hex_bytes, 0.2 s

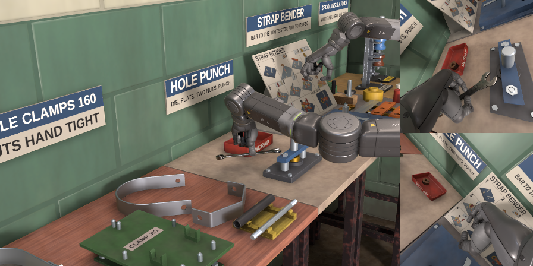R 396 412 1699, 0 100 0, -92 0 38, 13, tips 17 27 106, 17 67 108, 6 44 74, -9 40 66, -21 39 59. L 138 559 1389, 9 99 -10, -7 -9 -99, 4, tips 18 -33 106, 19 -59 108, 6 -44 67, -10 -42 60, -21 -40 54. Base. Camera 606, -1 33 95, 100 4 0

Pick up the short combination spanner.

800800800800800800DEF8008008008008008008008008008008008008008008007EA7EA8D2800800800FFE800800800800800800800800800800800800800800800800800800
